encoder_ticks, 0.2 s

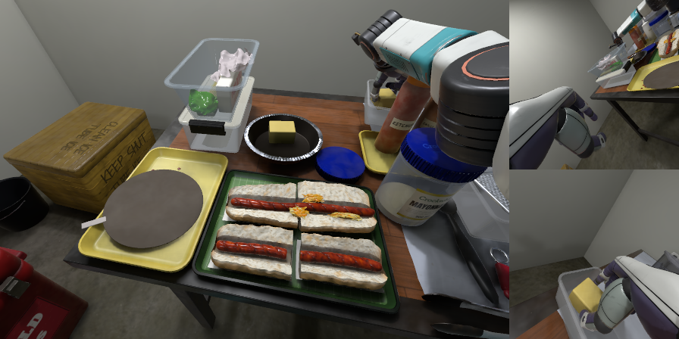R joints 102 4 -115 18 69 -67 90, 841 -249 824, 22 -5 -97, 45 -88 15, 24, tips 14 15 122, 15 77 123, 7 31 74, -8 28 67, -17 30 58. L joints 124 112 -95 96 -52 69 127, 398 537 923, 29 -20 -93, -77 52 -36, 10, tips 15 -27 122, 15 -68 123, 6 -36 87, -9 -31 78, -19 -32 70. Torso joints 225. Camera 176 15 1130, 69 13 -71, 18 -98 0
3214,2095,744,2251,2830,1285,3067,24,14,15,122,15,77,123,7,31,74,-8,28,67,-17,30,58,3458,3324,966,3138,1455,2835,3494,10,15,-27,122,15,-68,123,6,-36,87,-9,-31,78,-19,-32,70,225

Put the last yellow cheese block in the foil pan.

3236,2102,754,2263,2828,1269,3057,9,15,33,118,17,62,121,7,32,72,-8,28,65,-16,30,58,3458,3324,966,3138,1454,2834,3494,10,15,-27,122,15,-67,123,6,-36,86,-9,-31,78,-18,-32,70,225
